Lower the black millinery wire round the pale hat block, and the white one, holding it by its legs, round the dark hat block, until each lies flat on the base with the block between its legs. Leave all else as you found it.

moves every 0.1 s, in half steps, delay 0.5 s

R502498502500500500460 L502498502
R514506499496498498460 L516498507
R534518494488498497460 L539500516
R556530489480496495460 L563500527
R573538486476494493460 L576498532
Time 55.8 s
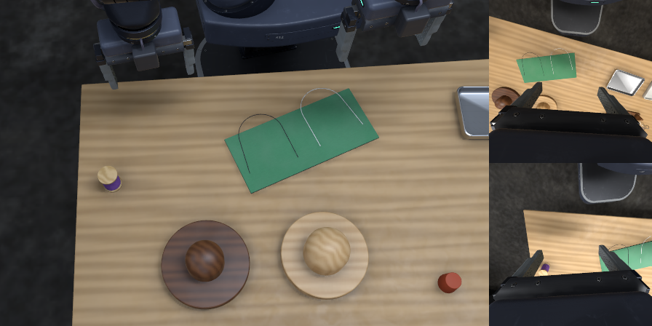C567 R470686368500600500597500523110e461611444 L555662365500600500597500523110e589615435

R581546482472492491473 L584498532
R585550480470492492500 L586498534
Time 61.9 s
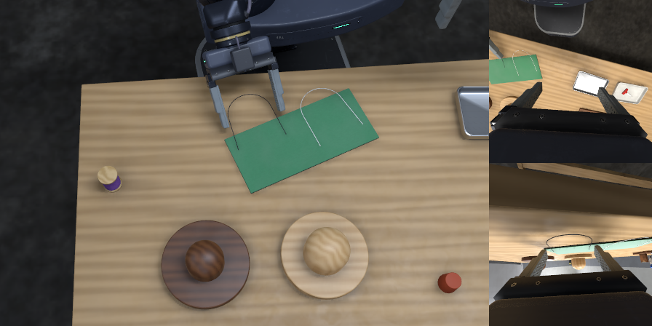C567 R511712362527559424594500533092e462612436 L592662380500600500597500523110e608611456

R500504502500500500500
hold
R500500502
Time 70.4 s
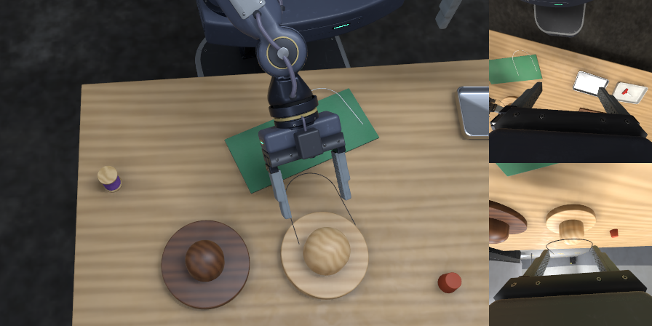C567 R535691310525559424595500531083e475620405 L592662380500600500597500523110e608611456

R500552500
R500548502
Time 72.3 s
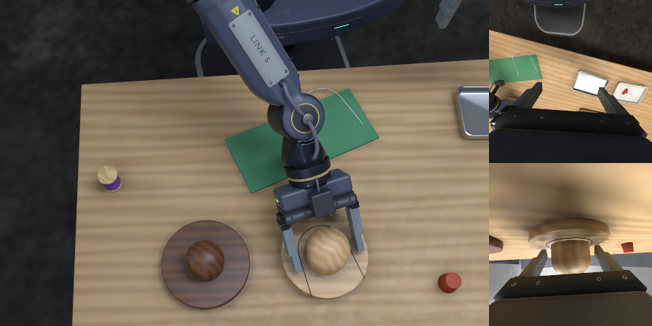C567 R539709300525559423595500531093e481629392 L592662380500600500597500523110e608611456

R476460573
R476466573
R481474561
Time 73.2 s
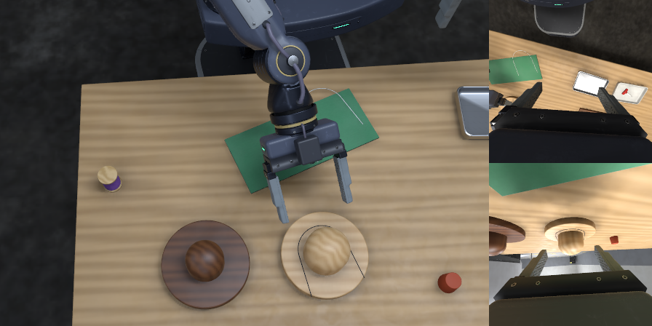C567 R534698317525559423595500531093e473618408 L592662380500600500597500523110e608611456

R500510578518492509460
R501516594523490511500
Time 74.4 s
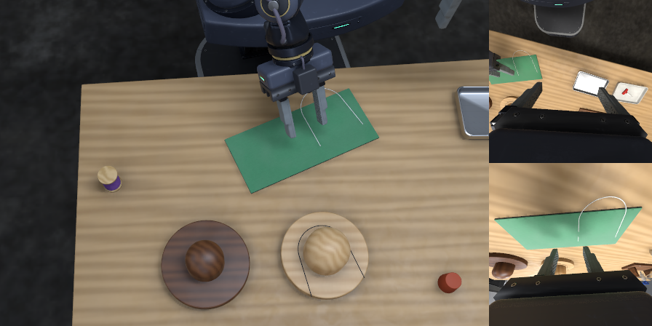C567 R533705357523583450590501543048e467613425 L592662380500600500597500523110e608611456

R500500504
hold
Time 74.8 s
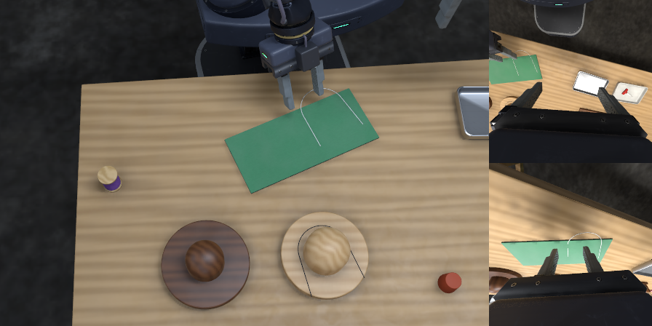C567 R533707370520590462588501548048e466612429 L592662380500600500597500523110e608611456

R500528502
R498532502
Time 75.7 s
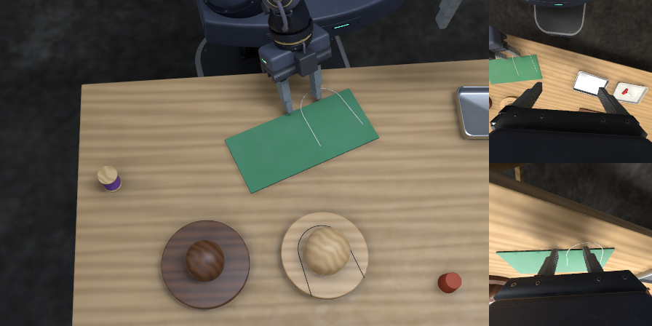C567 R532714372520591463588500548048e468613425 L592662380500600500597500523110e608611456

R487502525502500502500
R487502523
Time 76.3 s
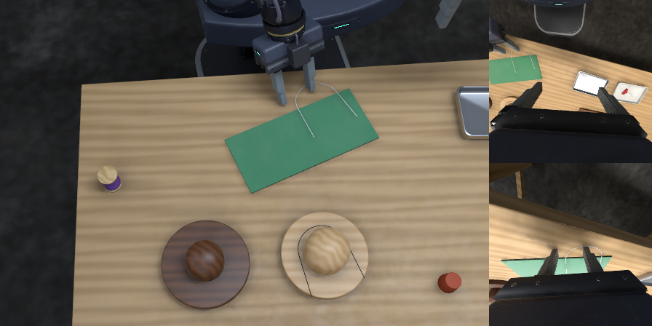C567 R530714377520590462588500548048e465612431 L592662380500600500597500523110e608611456

R496502504
hold
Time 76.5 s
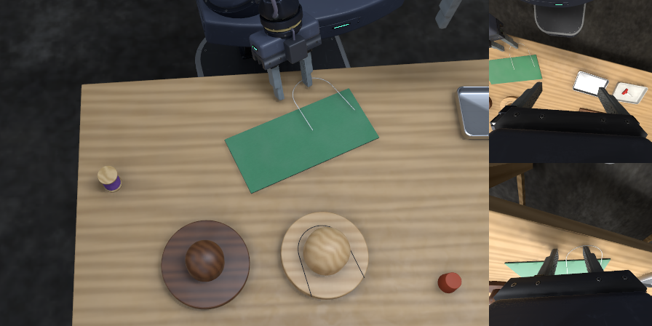C567 R529714379520590463588500548048e465612432 L592662380500600500597500523110e608611456

hold
R502488498494500498500
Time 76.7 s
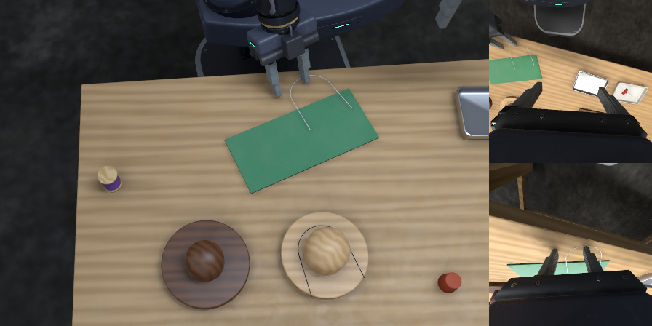C567 R528714381520590463588500548048e464612434 L592662380500600500597500523110e608611456

R504474494488500495540
R513472489479500489540
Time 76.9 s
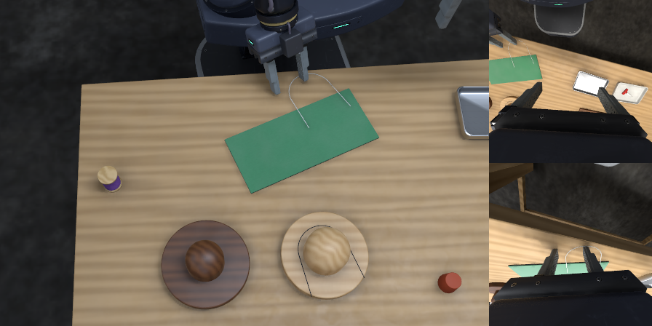C567 R527714382520591463588500548048e463612435 L592662380500600500597500523110e608611456

R523482485473500487540
R529492484473498485540
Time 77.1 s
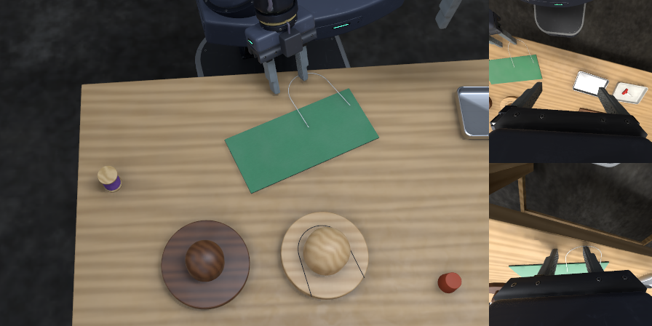C567 R527714382520591463588500548048e463612435 L592662380500600500597500523110e608611456

R531496486473498485539
R531498486473498485500
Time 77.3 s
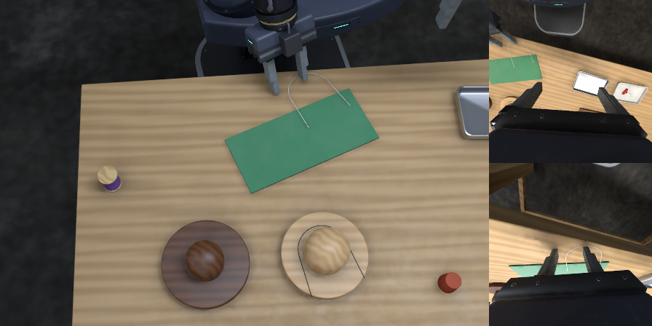C567 R527713381521589460588500548048e463611438 L592662380500600500597500523110e608611456

R529498484473500485500
R525502487473500485500
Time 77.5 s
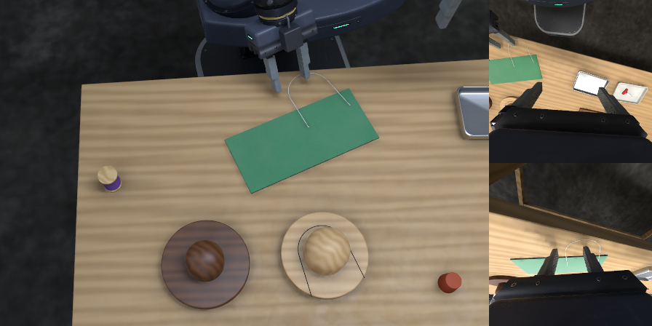C567 R529710380525585453588500548048e462611438 L592662380500600500597500523110e608611456

R519508489475498485500
R512506495483498489500
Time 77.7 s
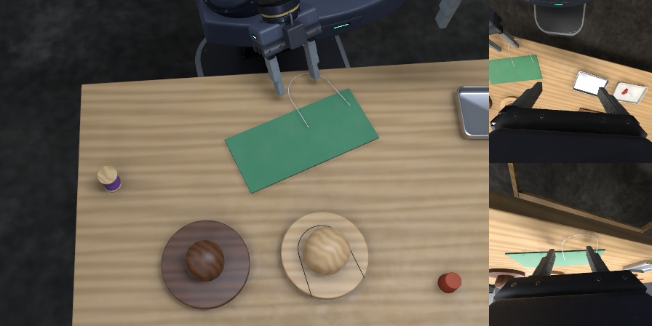C567 R531710378528580447588501548068e463611437 L592662380500600500597500523110e608611456

R506500500
hold
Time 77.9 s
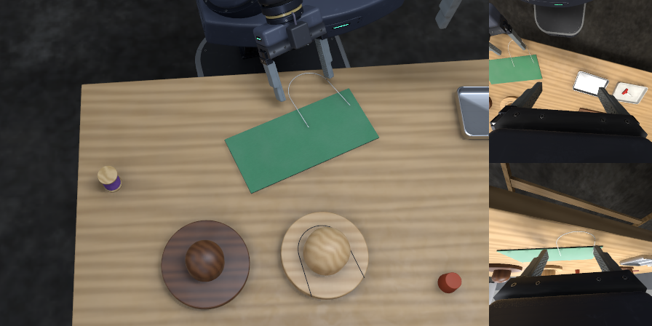C567 R535710376534572439587501549092e466612431 L592662380500600500597500523110e608611456

hold
hold
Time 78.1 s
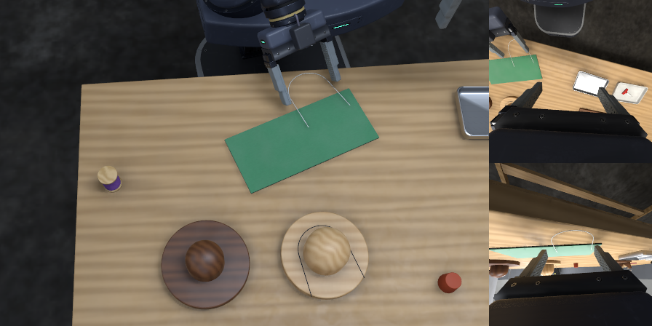C567 R538711375537564432587501549092e469613424 L592662380500600500597500523110e608611456

R500504502500498500500
R500508504
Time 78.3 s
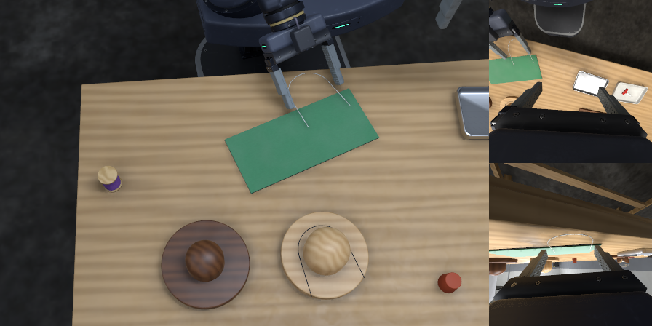C567 R539712374540559430587500549092e470613421 L592662380500600500597500523110e608611456

R498508504
R500504502
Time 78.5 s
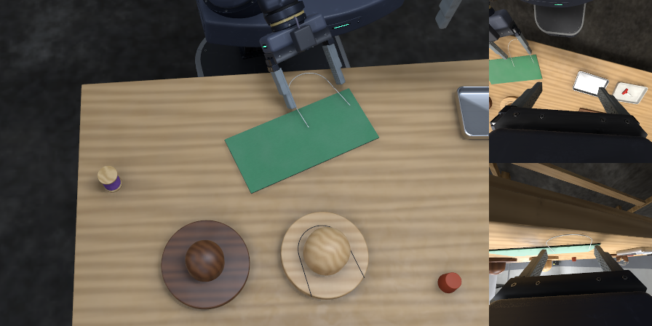C567 R539711374540559430587500549092e470613421 L592662380500600500597500523110e608611456

hold
hold
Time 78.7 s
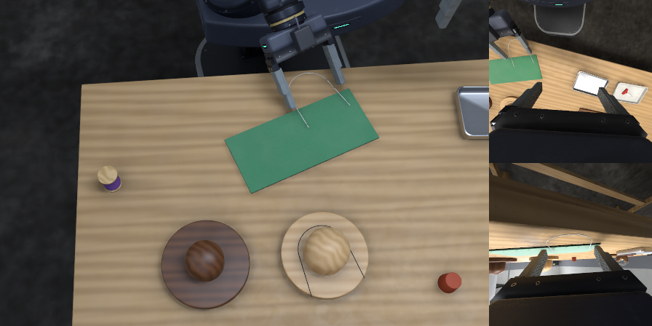C567 R539712374540559430587500549092e470613421 L592662380500600500597500523110e608611456

R498500502500498500489
hold
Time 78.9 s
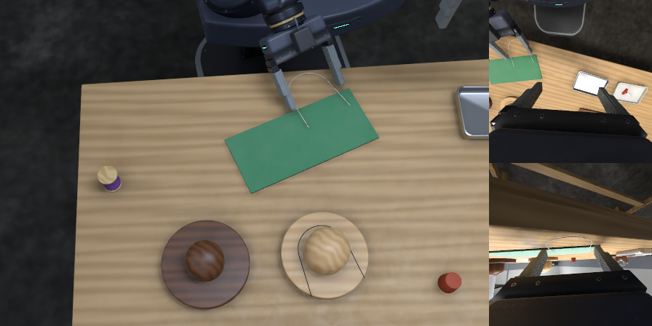C567 R539713374540559430587500550092e471614420 L592662380500600500597500523110e608611456

R500498502500500500500
hold
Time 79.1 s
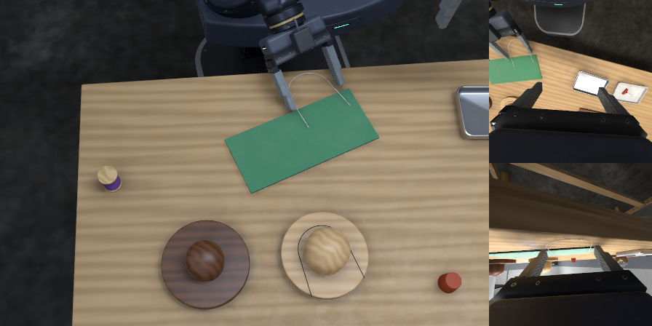C567 R539713374540559430587500550092e471614419 L592662380500600500597500523110e608611456

hold
hold
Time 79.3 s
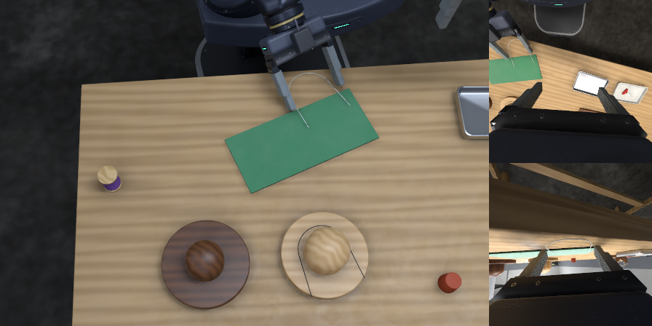C567 R539713374541559430586500550092e471614419 L592662380500600500597500523110e608611456

hold
R498490502
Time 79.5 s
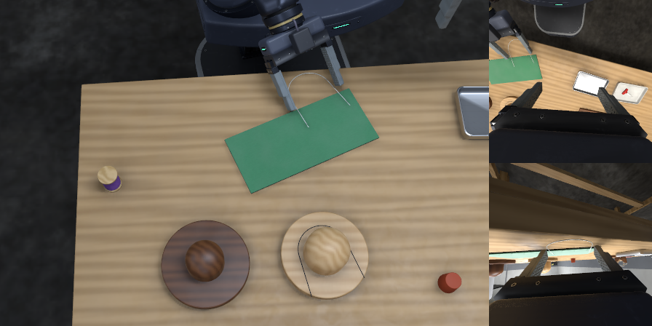C567 R539713374541559430586500551083e471614419 L592662380500600500597500523110e608611456

R498478500
R496460496
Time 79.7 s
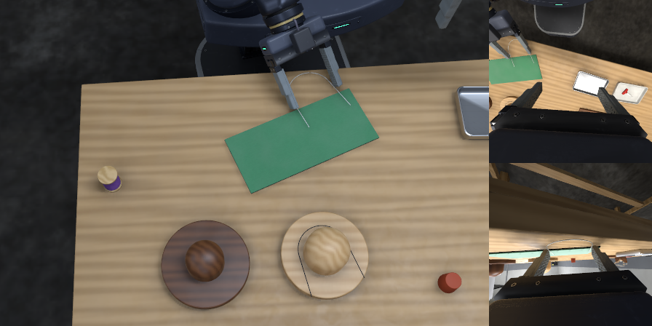C567 R539713374541559430586500550083e471614419 L592662380500600500597500523110e608611456

R496450492
R492450490
R491458488
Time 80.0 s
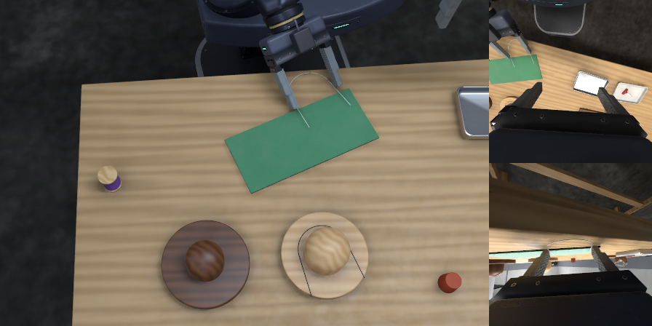C567 R539713374541559430586500550083e471614419 L592662380500600500597500523110e608611456

R494472492
R498488496
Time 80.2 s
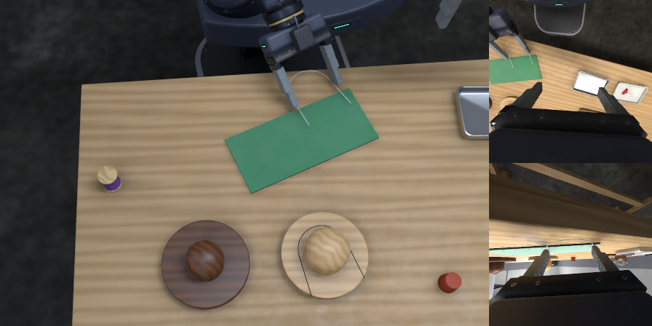C567 R539710374541559430586500551083e470613422 L592662380500600500597500523110e608611456

hold
hold
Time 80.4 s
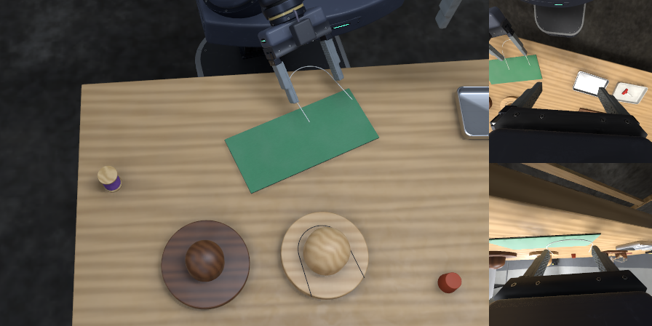C567 R538704373541559430586500550083e465611433 L592662380500600500597500523110e608611456

hold
R487492485
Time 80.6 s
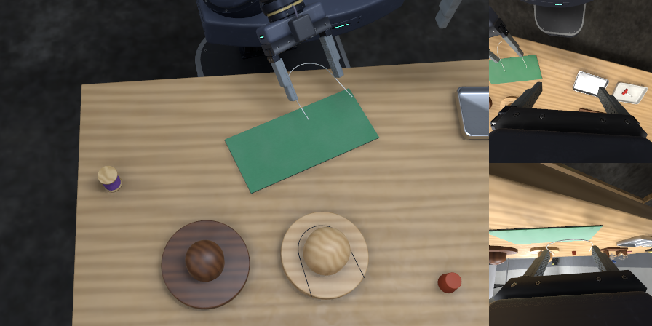C567 R537700372541559430586500551083e463611438 L592662380500600500597500523110e608611456

R476484465
R465478446
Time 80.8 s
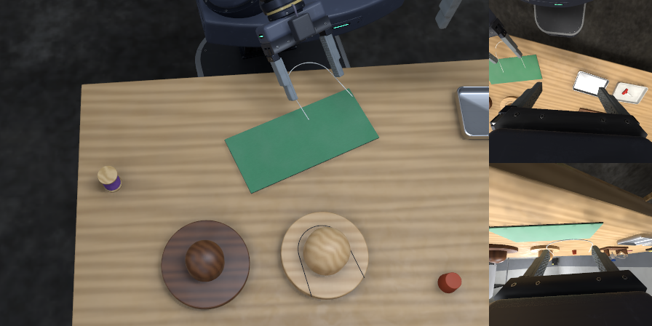C567 R537700371541559430586500551083e463611438 L592662380500600500597500523110e608611456

R457474432
R450472420
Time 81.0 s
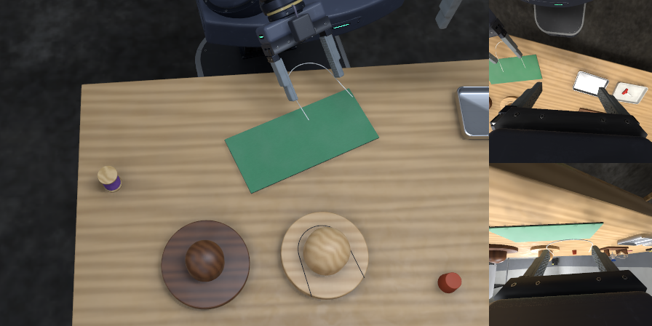C567 R537700371541559430586500550083e463611438 L592662380500600500597500523110e608611456

R448474419
R448482417
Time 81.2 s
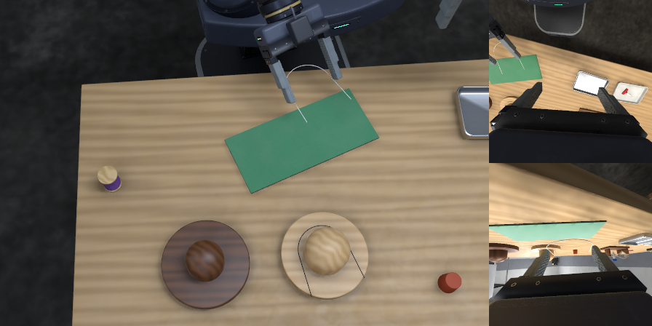C567 R535699368541559430586500551083e462611439 L592662380500600500597500523110e608611456

R446488415
R448492419e514502461
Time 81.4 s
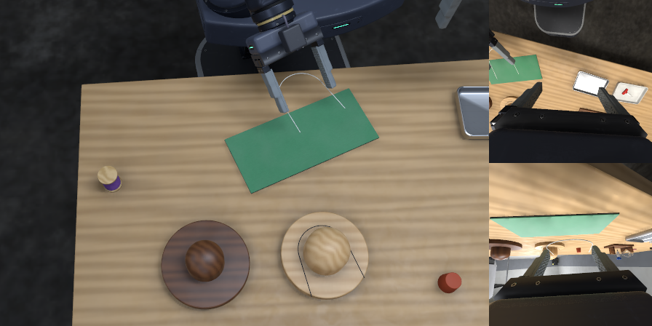C567 R532697362541559430586500551083e462611440 L592662380500600500597500523110e608611456

R448494419e520502457
R452494418e518504451
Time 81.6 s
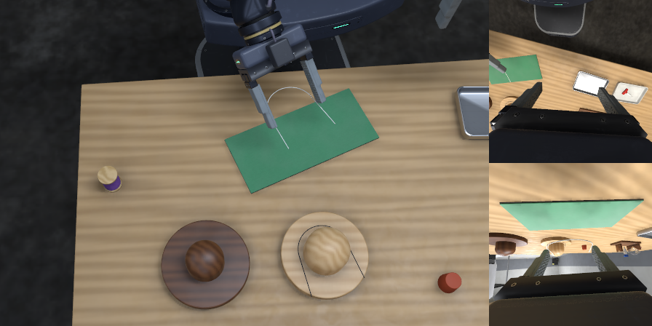C567 R525694351541559430586500551083e461612440 L592662380500600500597500523110e608611456

R446498415
R446498415
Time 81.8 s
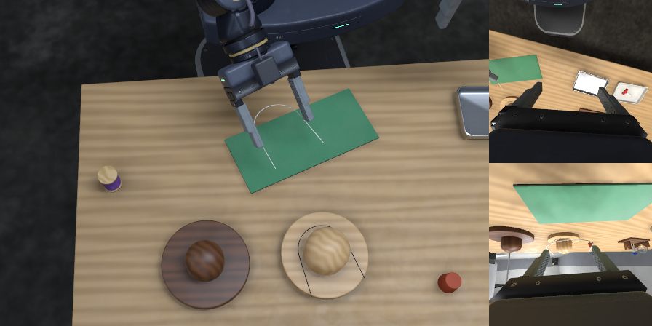C567 R521693344541559430586500551083e462612439 L592662380500600500597500523110e608611456

R448496415
R448496419
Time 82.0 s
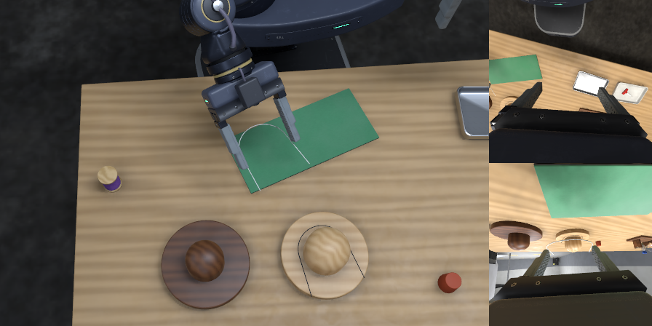C567 R514692333541559431586500551083e464612432 L592662380500600500597500523110e608611456

R450498420
R457500432
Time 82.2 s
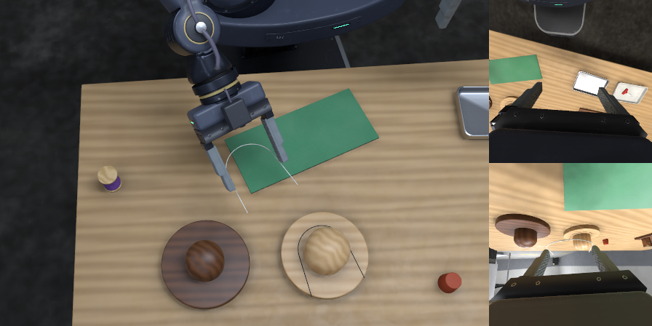C567 R510692326541559431586500551083e465612429 L592662380500600500597500523110e608611456

R465502444
R476516463
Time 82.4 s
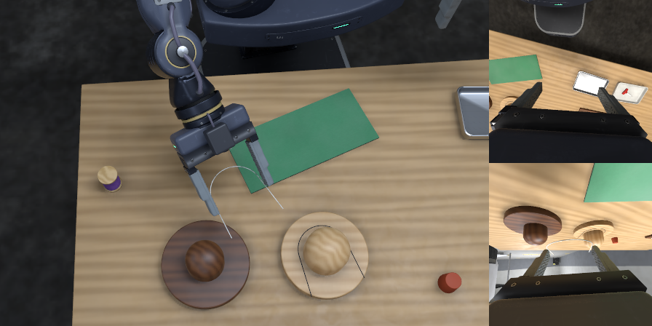C567 R503692314541559431586500551083e467614420 L592662380500600500597500523110e608610456

R487532481
R496544494
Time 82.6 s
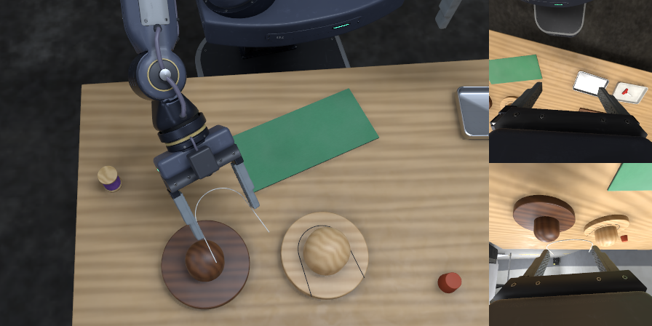C567 R497692306541559431586500551083e469617413 L592662380500600500597500523110e608610456

R500550500
R500546502e479520481
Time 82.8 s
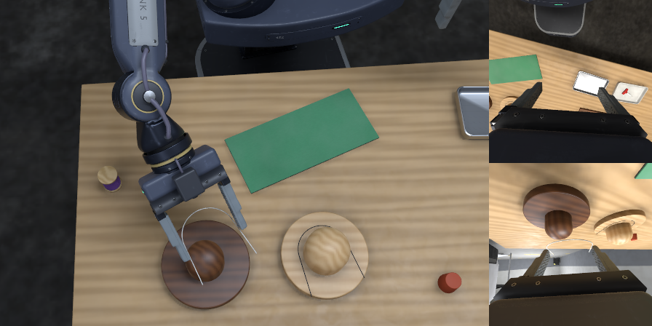C567 R495693300541559431586500551083e469618411 L592662380500600500597500523110e608610456

R500540502
R500528502
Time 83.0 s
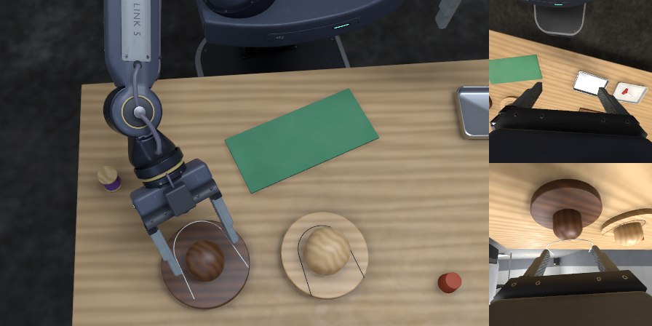C567 R492695297541559431586500551083e469620406 L592662380500600500597500523110e608610456

R502520504
R500508504
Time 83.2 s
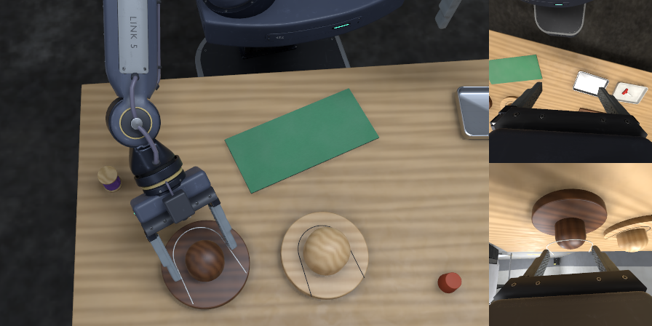C567 R492702296541559430586500551083e467623403 L592662380500600500597500523110e608610456

hold
hold
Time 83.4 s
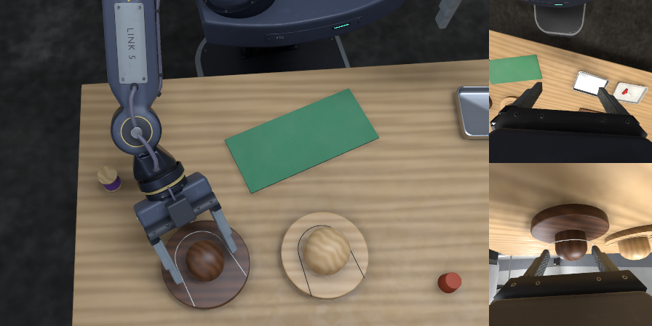C567 R492705296541559430586500550083e466625402 L592662380500600500597500523110e608610456

hold
hold
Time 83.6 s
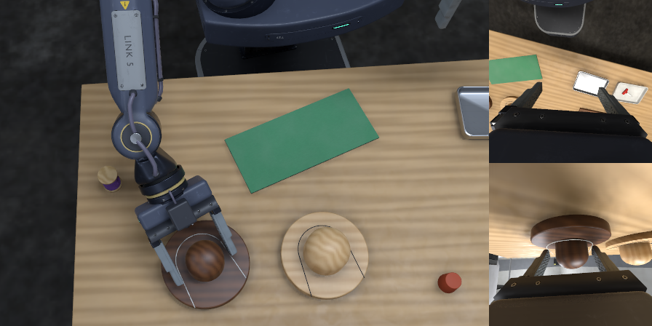C567 R492709296541559430586500550083e464627400 L592662380500600500597500523110e608610456

R502496502
hold
